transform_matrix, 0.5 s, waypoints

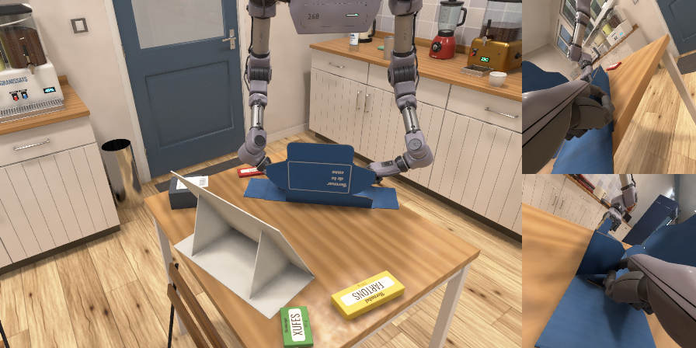R 143 -145 -7, 5 24 -97, 29 93 24, 0, tips 33 78 95, 27 112 121, 5 40 64, -11 37 59, -27 36 54. L 122 167 7, -3 -36 -93, 8 93 -36, 0, tips 33 -78 94, 26 -105 123, 5 -40 64, -11 -36 56, -27 -36 55. Base. Camera 1379 -161 810, -86 -6 -51, -5 100 -4
right matrix: -0.957 0.285 0.049 0.143 0.288 0.928 0.236 -0.145 0.021 0.240 -0.971 -0.007; gripper: 0.000; thumb: 0.033 0.078 0.095; index: 0.027 0.112 0.121; middle: 0.005 0.040 0.064; ring: -0.011 0.037 0.059; little: -0.027 0.036 0.054
left matrix: -0.996 0.081 -0.029 0.122 0.086 0.931 -0.355 0.167 -0.002 -0.356 -0.934 0.007; gripper: 0.000; thumb: 0.033 -0.078 0.094; index: 0.026 -0.105 0.123; middle: 0.005 -0.040 0.064; ring: -0.011 -0.036 0.056; little: -0.027 -0.036 0.055
base: 0.000 0.000 0.000

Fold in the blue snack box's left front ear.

right matrix: -0.957 0.287 0.039 0.139 0.289 0.938 0.190 -0.144 0.018 0.193 -0.981 -0.015; index: 0.026 0.100 0.125; ring: -0.011 0.037 0.060
left matrix: -0.997 0.069 -0.023 0.112 0.072 0.936 -0.345 0.153 -0.002 -0.346 -0.938 0.003; index: 0.027 -0.115 0.119; middle: 0.005 -0.041 0.065; ring: -0.011 -0.038 0.060; little: -0.027 -0.036 0.054
